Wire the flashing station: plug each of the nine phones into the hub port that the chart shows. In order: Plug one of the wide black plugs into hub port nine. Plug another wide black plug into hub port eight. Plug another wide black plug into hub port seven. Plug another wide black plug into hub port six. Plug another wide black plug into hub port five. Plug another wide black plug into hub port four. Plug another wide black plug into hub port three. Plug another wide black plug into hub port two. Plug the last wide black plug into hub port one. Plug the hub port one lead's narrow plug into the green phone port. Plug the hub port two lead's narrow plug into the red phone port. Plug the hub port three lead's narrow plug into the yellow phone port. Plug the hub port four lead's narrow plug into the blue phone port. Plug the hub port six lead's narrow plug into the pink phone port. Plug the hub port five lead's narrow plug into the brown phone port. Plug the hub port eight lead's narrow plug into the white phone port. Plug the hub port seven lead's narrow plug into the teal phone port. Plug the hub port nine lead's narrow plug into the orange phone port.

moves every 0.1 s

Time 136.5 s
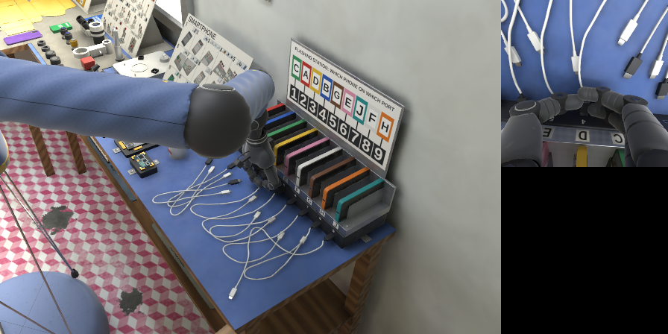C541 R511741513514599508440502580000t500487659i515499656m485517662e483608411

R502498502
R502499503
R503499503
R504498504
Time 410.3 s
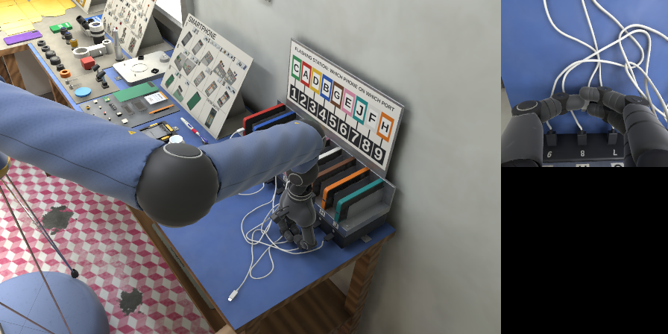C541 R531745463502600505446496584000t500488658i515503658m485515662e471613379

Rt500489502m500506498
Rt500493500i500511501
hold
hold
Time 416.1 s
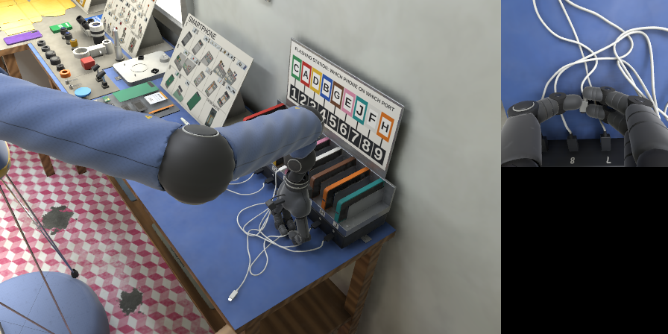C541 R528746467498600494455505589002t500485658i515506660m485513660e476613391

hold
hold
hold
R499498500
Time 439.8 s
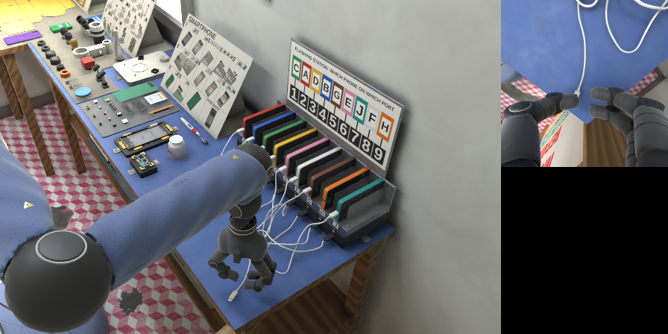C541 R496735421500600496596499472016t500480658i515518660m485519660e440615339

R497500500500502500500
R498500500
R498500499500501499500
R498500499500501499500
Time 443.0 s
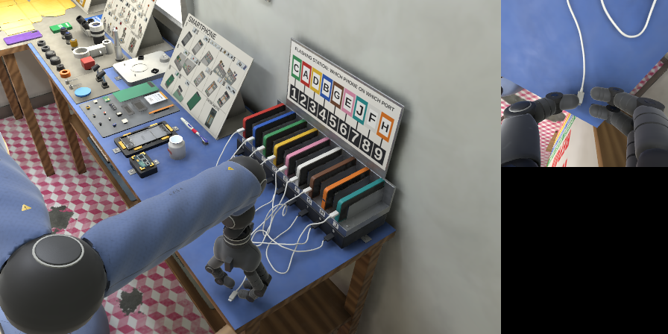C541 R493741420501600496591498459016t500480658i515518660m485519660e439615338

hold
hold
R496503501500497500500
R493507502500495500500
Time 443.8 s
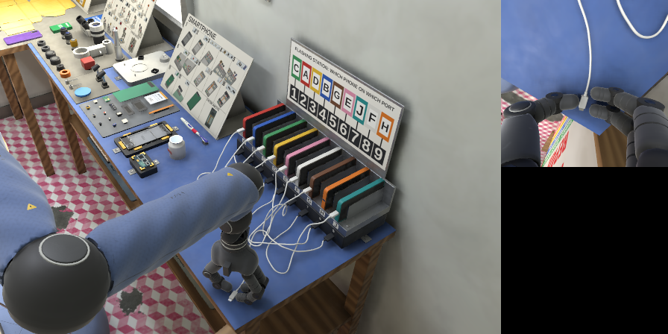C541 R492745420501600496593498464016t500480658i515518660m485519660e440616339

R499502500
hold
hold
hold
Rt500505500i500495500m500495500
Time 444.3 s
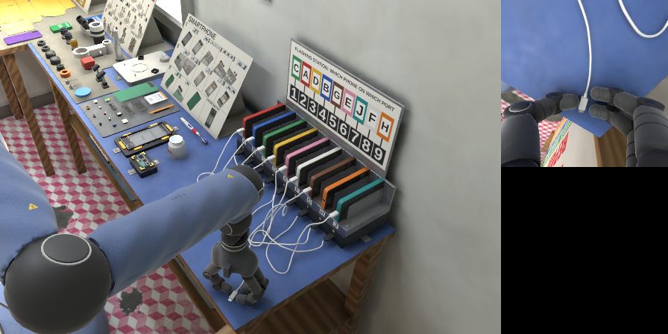C541 R492746420501600496593498464016t500480658i515518660m485519660e440616339

R499498501
Rt500505500i500495500m500495500
Rt500503500i500495500m500495500
R499499501t500503500i500495500m500495500
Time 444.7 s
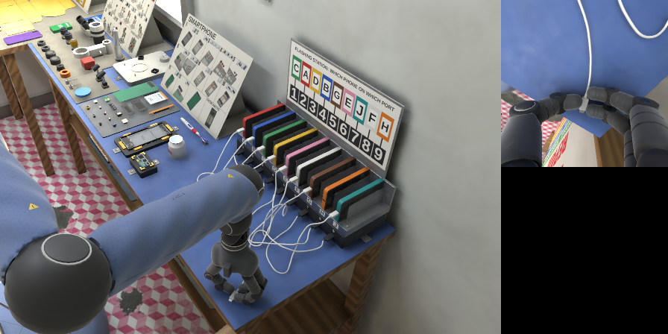C541 R492746420501600496593498463005t500485659i515512661m485513660e440616339

Rt500498500i500495500m500499500
Ri500494500m500501500
Ri500494499
R498499500i500494499
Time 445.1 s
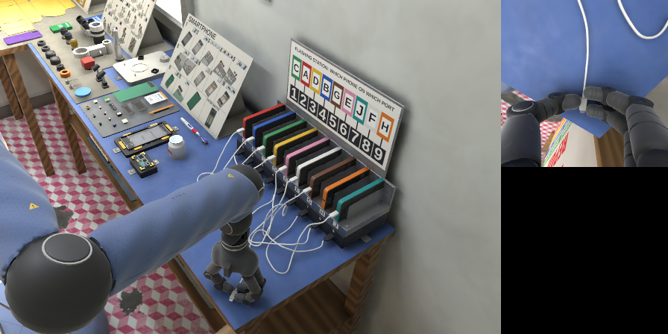C541 R492746421501600496593498463005t500483659i515507661m485513661e440616339

Rt500502499i500499499m500498499
Rt500504498i500498498m500496498
hold
Rt500504499
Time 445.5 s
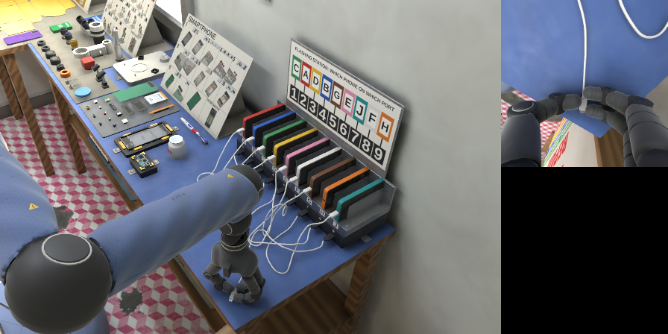C541 R492746420501600496593498463003t500484658i515507660m485513660e440616339

hold
hold
hold
R501491500500498500500
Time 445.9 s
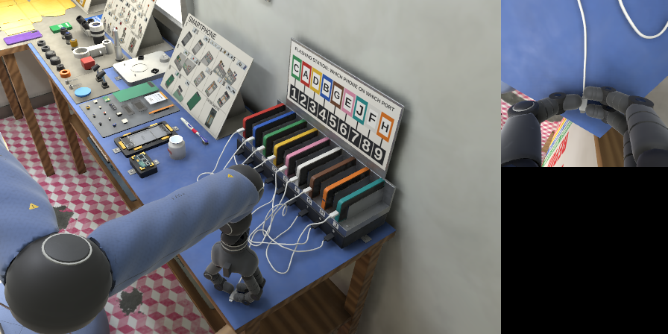C541 R492746420501600496593498464003t500484658i515507660m485513660e440616339

R503484501500495500500
R505483501500491500500
R508485502500487501500t500504498i500496498m500497499
R510486502499486501500m500496499
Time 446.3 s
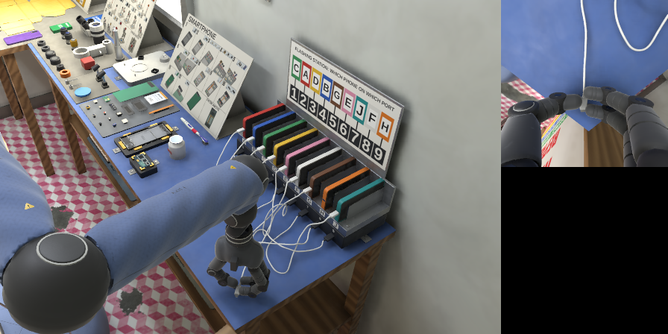C541 R495740421501600497598499478002t500485658i515507660m485512660e440615339

R510487502499485501500t500505498m500496498
R509488502500486501500i500495498m500495498
R508488501500488501500t500506497i500495497
R504492501500493501500i500494497m500494497
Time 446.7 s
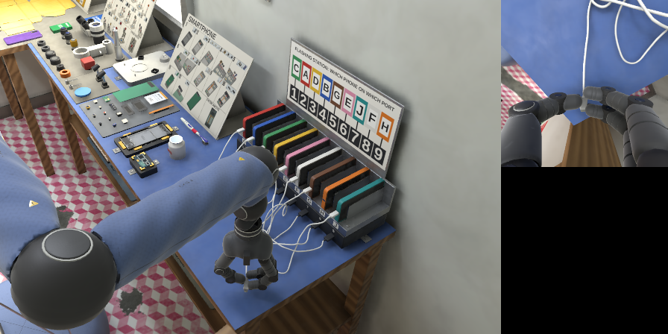C541 R499736422500600497600500497002t500485659i515507661m485512661e441615341

Rt500507496i500494496
Ri500493496m500493497
Rt500508496m500493496
R500498501499499499500i500493496m500492496
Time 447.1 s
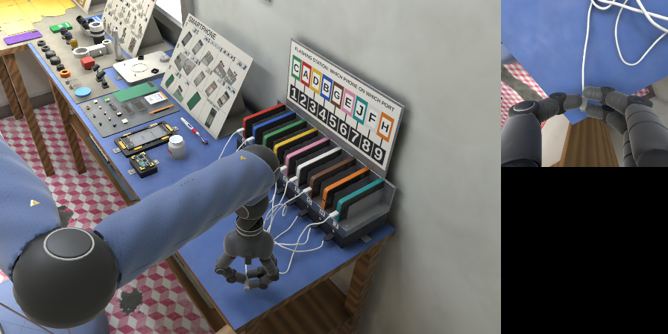C541 R499735422499600496600501497002t500485659i515507661m485512661e442615341

R506493504500491499500t500509495i500493496
R513486508500481500500
R517483510500476500500
R519483511500474500500i500492495
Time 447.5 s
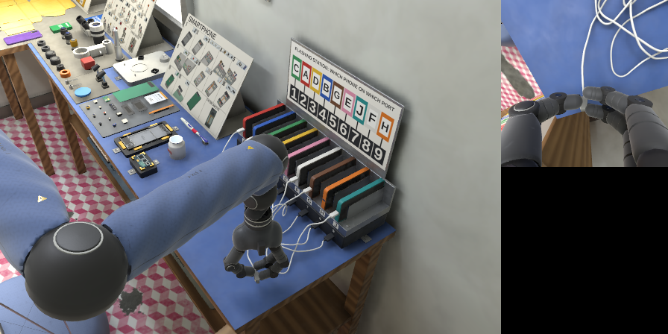C541 R505731425501600496597500525002t500485659i515507661m485512661e444615343

R518483510500474500500
R518483512500475499500
R517484513500475499500
R516486514500474499500e512497512
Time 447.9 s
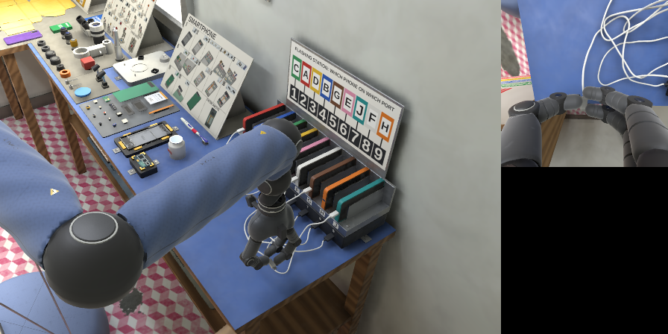C541 R512725429502600497584500555001t500485659i515506661m485512661e448615348

R515488513500474499500e511497511
R514489514500474499500e511496511
R512490514500475500500e510500512
R512489515500475500500e512499513
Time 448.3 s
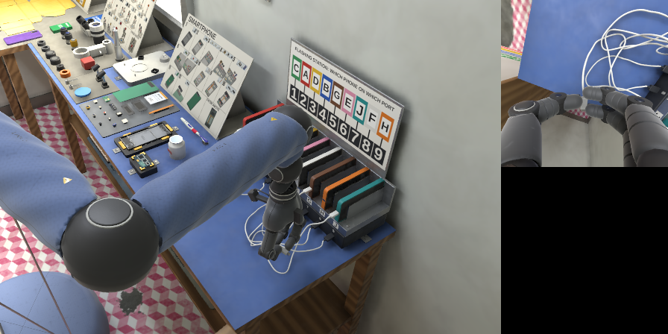C541 R519721435503600498558500582001t500485659i515506661m485512661e453614352

R512491516500474500500
R512491516500474499500
R511492517500475499500
R510492517500475499500
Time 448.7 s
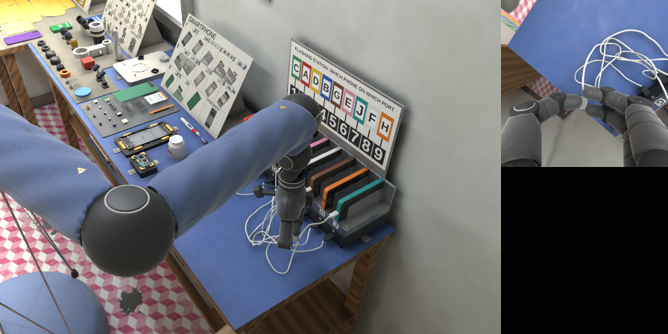C541 R525718443504600500519500598001t500485659i515506661m485512661e457613358

R511493519501474499500
R511494521502475499500
R511495522503475499500
R510495522504475498500
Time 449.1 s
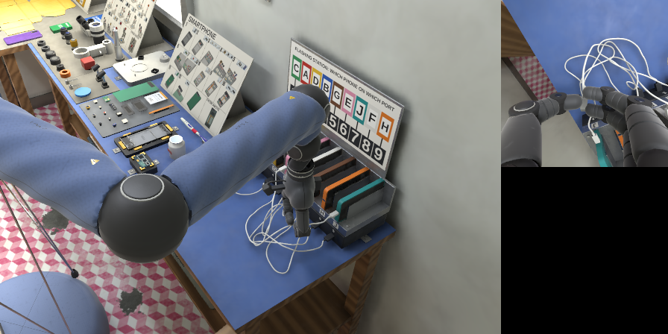C541 R529716450504600503486497599001t500485659i515506661m485512661e461613363

R509496524505474498500
R509497523505475498500
R510498523504477499500
R511500522503480499500e511498517
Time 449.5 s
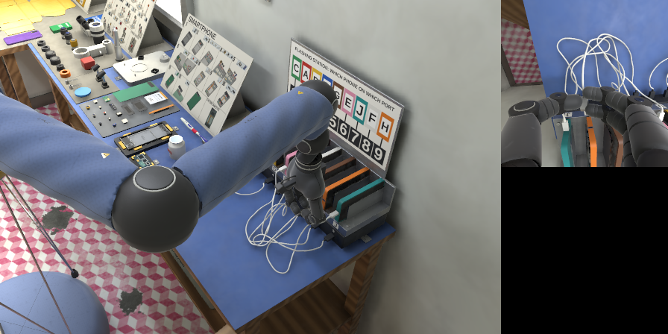C541 R535716462503599511449492585001t500485659i515506661m485512661e464614368

R514504519502487499500e512498519
R516506516
R510504509
hold
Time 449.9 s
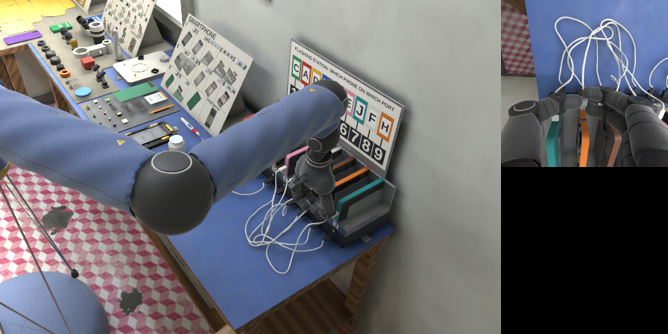C541 R540719467502599512442491581001t500485659i515506661m485512661e469613375

hold
hold
R499498500
R500499501501500499500
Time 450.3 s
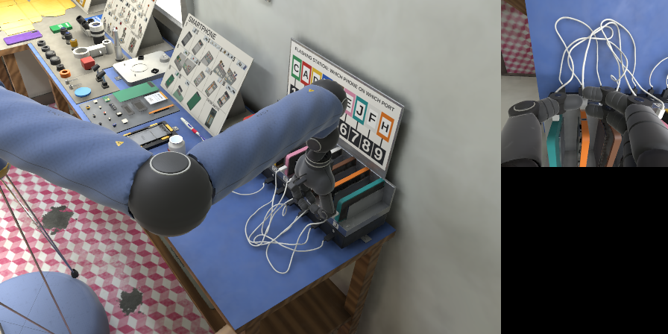C541 R540718467502599513442491581001t500485659i515506661m485512661e469613375

R502497504502499496500
R504495505502499493500
R504496506502500493500
R504498506
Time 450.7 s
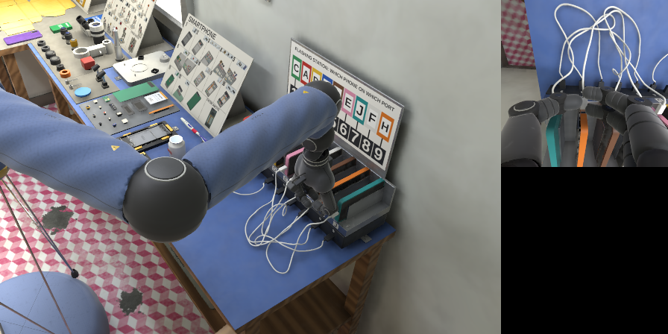C541 R542718469510598516441493581001t500485659i515506661m485512661e467614373

R502499503501500498500
hold
R498498500
hold
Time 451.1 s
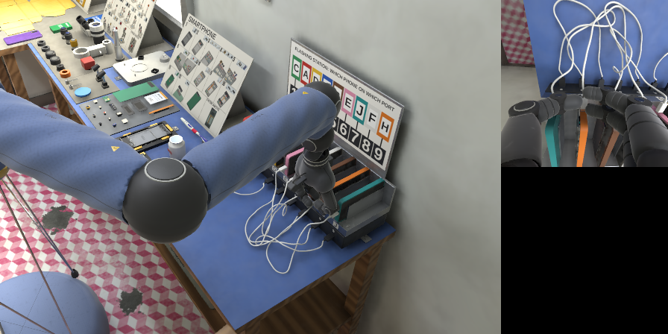C541 R543718470511598516441493580001t500485659i515506661m485512661e467614372

hold
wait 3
R499499500
R500500501501500499500
R500500502
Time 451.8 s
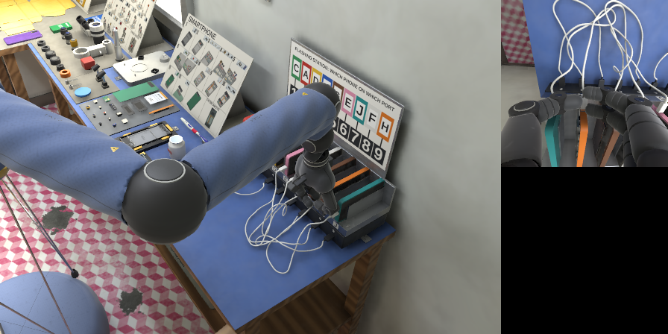C541 R543718470512598517441493580001t500485659i515506661m485512661e467614372

R500500502
R500499502
R500499501
hold
hold
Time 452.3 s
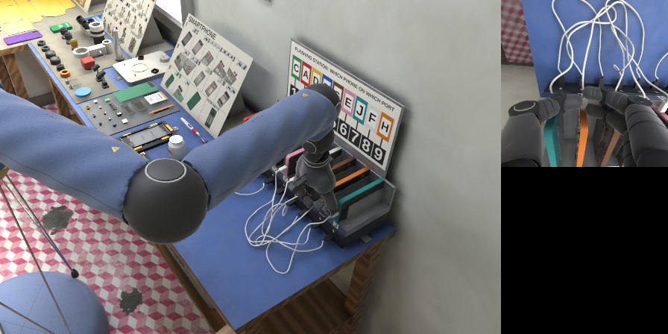C541 R544719470512598517441493580001t500485659i515506661m485512661e467614372

hold
R499498501t500510494i500491495m500490495
R500499501t500513492i500489493m500488493
R500499501
R500498501m500487493
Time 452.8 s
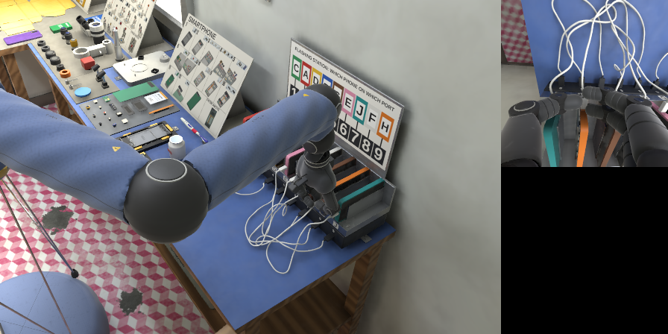C541 R544719470512598517441493580001t500486658i515506660m485513661e467615373

R500498501
Rt500514492
R499498501i500489493
hold
hold
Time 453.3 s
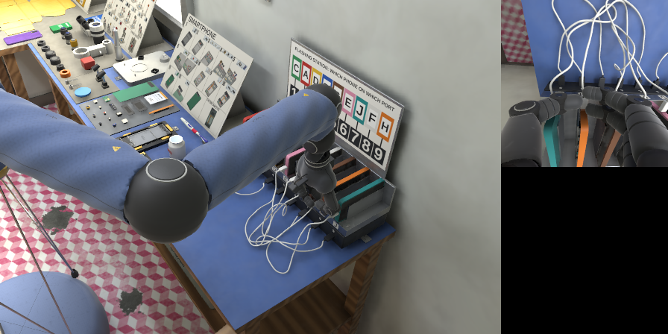C541 R544719470512598517441493580001t500486659i515506661m485513661e467615373

R500498502t500515491i500488492m500486492
R501498502
R501498502m500485492
R502498503
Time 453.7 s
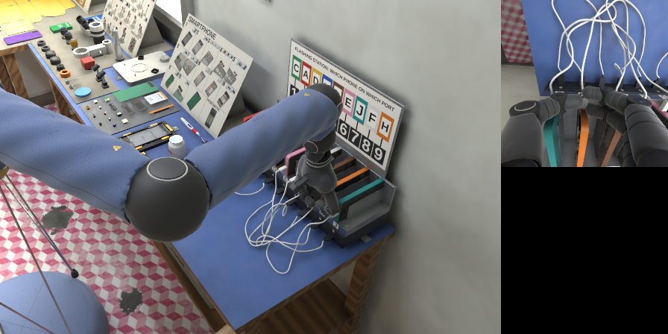C541 R544719471512598517441493580001t500486659i515506661m485513661e468615373

R502498503
R502498503i500488492
hold
hold
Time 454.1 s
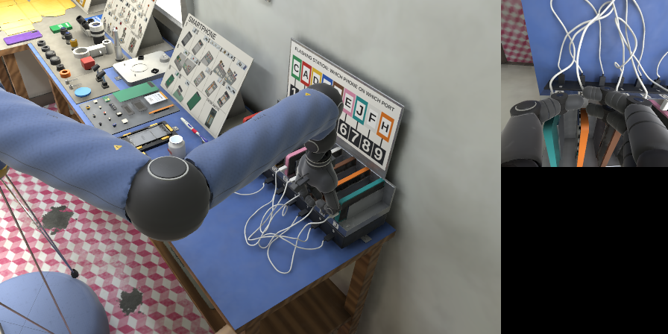C541 R545719471512598517441493580000t500487658i515506661m485514663e468615374

hold
hold
hold
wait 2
R502498503
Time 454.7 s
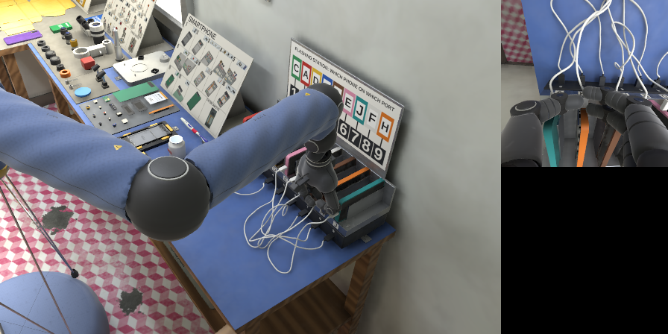C541 R545719471512598517441493580000t500487658i515506661m485514663e468615374

hold
R503498504
R503498505
R503498504
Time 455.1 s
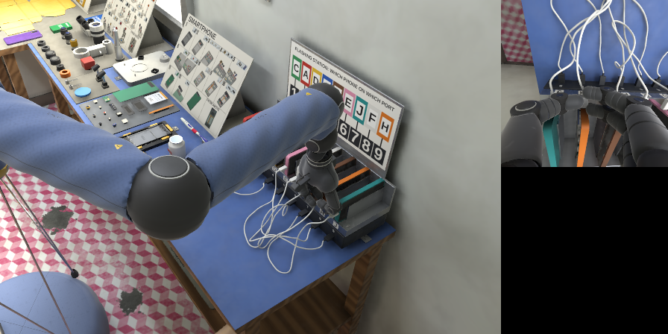C541 R545719471512598517441493580000t500487659i515506661m485514662e468615375

hold
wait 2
R503498504
R504498505
hold
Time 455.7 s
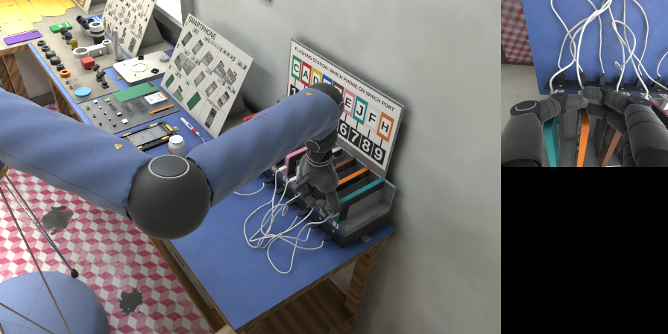C541 R545719471512598517441493580000t500487659i515506661m485514662e468615375

R505498506
R499498501
hold
hold
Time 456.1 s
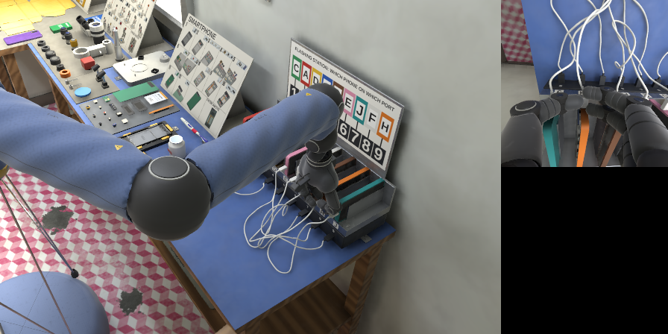C541 R545719471512598517441493580000t500487659i515506661m485513662e468615374

R499498502
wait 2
R498498501t500512493i500490493m500486492
Rt500505496i500498496m500493495
Rt500497499i500508498m500501497
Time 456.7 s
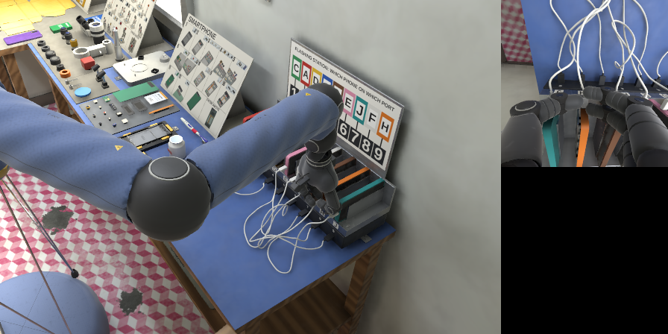C541 R545719471512598517441493580001t500486658i515508661m485513662e468615374

R497498500t500495500i500510499m500504498
R496498499t500494501i500510500
R495499498t500496501i500506501
R496499499t500499500i500502500
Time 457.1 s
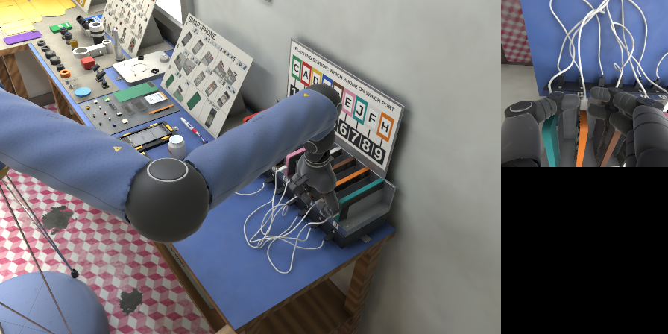C541 R544719471512598517441493580013t500481659i515518660m485517660e468615373

hold
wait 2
Rt500505500i500495500m500495500
hold
Rt500505500i500495500m500495500
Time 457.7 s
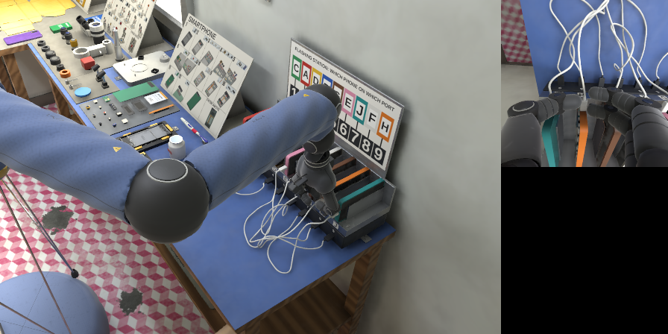C541 R544719471512598517441493580007t500485658i515514660m485514660e467615373

Rt500504500i500495500m500495500
Rt500498500i500495500m500499499
Ri500495500
Rt500502498i500499499m500497498
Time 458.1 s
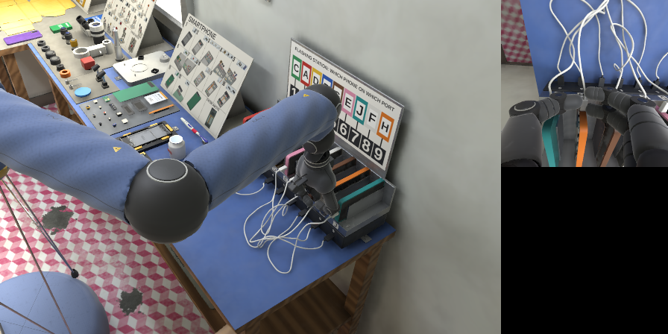C541 R544719471512598517441493580003t500485659i515509660m485513660e467615373

Rt500507497i500498498m500494497
Rt500510495i500496496m500492496
Rt500510495i500495497m500490496
hold
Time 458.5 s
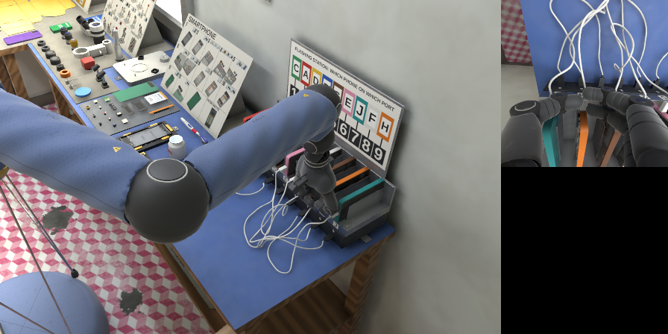C541 R544719471512598517441493580000t500487659i515505657m485514661e467615373

Rt500510494
Ri500498500m500488494
Rt500510494
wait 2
Rt500514491i500496497m500484491
Rt500515490i500495497m500483491
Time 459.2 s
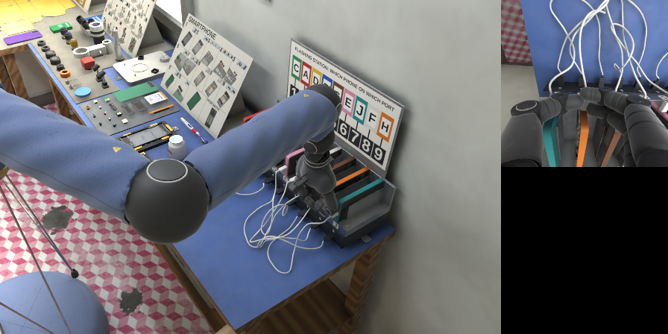C541 R544719471512598517441493580000t500488659i515502656m485514662e467615373

R500498501m500482490
Rt500516490i500496498
R501498502m500481490
R502498503
R503498504
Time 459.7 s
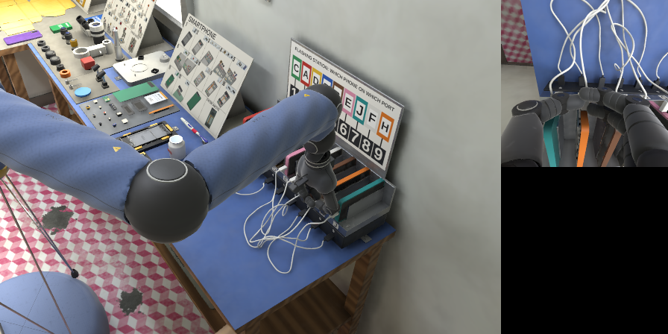C541 R544719471512598517441493580000t500489659i515501656m485515663e468615373

Ri500495497m500479488
R502499503
hold
hold
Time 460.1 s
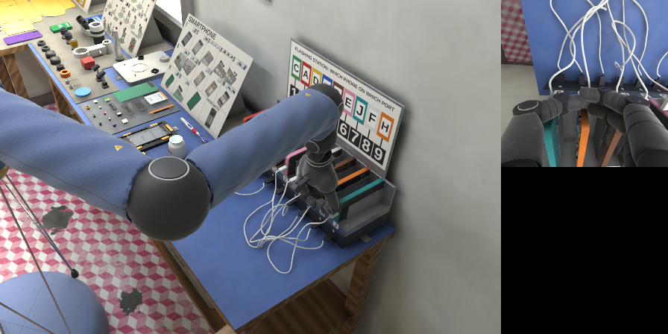C541 R545719471512598517441493580000t500490658i515501656m485515664e468615374

R500498502
hold
hold
R499499501t500508495i500497498m500486492
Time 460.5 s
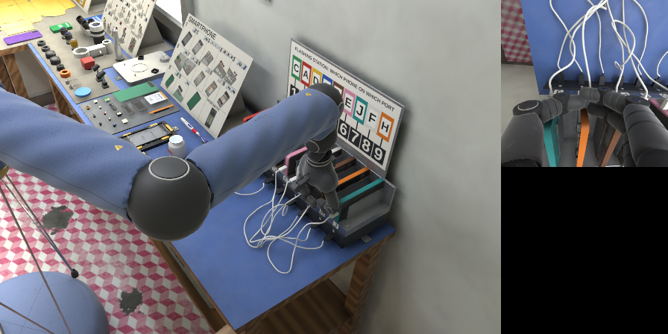C541 R545719472512598517441493580000t500490658i515501656m485515664e468615374

R498499501499500499500t500501499i500499500m500498499
R498499501496500497500t500499500i500501500m500501500
R498498501494500496500t500497500i500503500m500503500
R498498501t500496500i500504500m500505500
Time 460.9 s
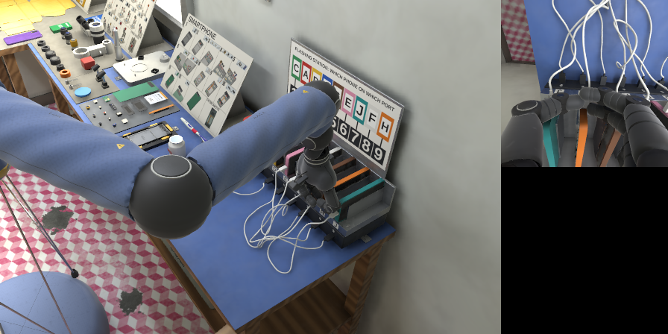C541 R545719472515598513441498581000t500488658i515502656m485516663e469615375

R498498500498500499500t500494500i500510501m500507499
Rt500495500i500511502m500505498
Ri500510503m500503497
Rt500498500m500500497
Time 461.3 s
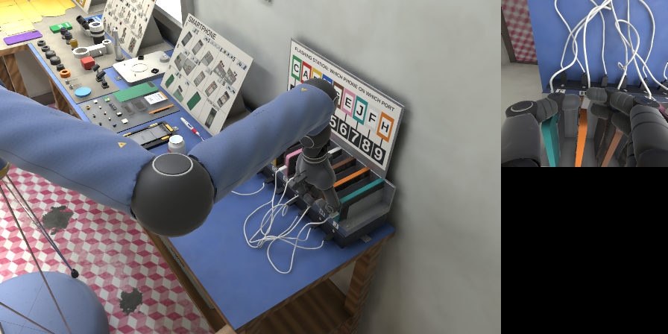C541 R545719471516598511441500581012t500482658i515513658m485521661e469615376

R497492500i500504502m500498499
R495485498
R491483495m500497501
R487487492m500497500
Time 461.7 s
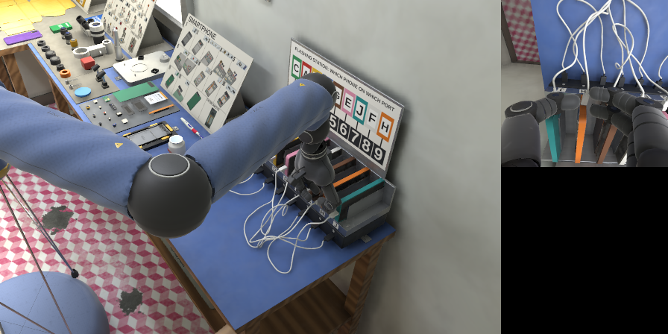C541 R544715470516598511441500581014t500482658i515517660m485519660e468614374

R487491492
R487494493
R491496495
hold
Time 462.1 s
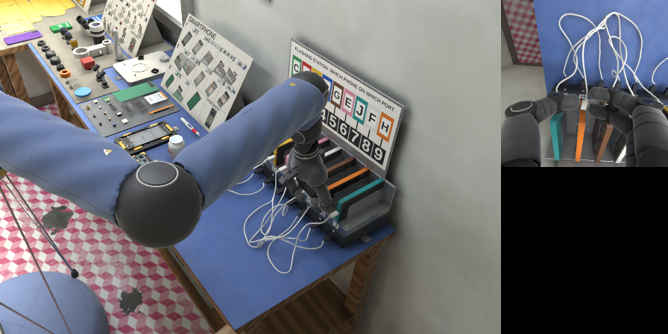C541 R539713467516598512441500581013t500481658i515517660m485517660e465613369

hold
hold
R489489501501500498500t500497500i500503500m500503500
R479478502502500496500t500489501i500512500m500511500
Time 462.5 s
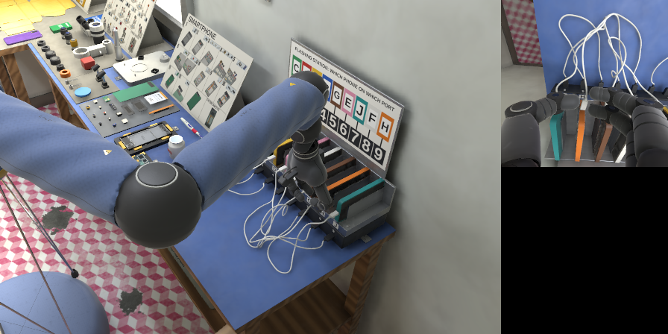C541 R538712468517598512441500581014t500481658i515517660m485518660e464613368

R471468503504501495500t500482503i500519503m500519503
R467464504505501494500t500484504i500517504m500517504
R465463504505501494500
R465463504505501494500
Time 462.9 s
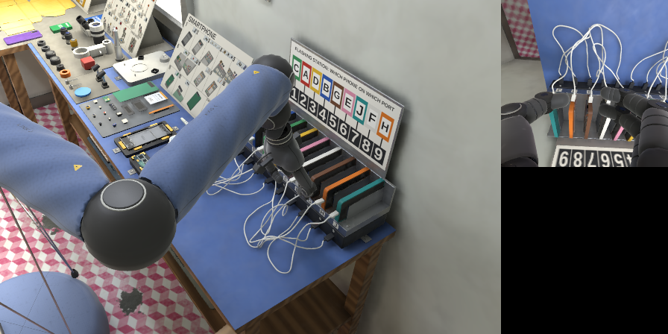C541 R525698469526595518442500581050t500463662i515536663m485536664e457611357

R465463505504501494500
R467464505504500494500
R473471504504500496500
R480479502503500497500
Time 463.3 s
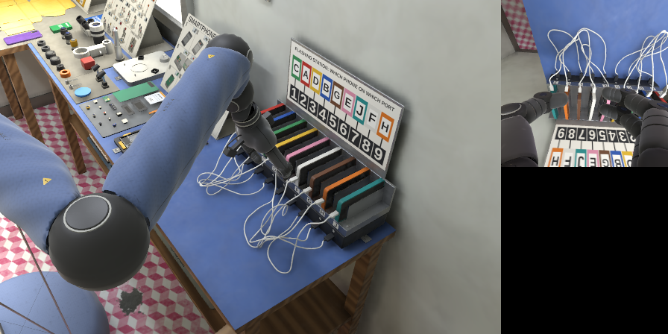C541 R512684471534591523443500582052t500462663i515537664m485537664e450610349

R489489501
hold
hold
hold
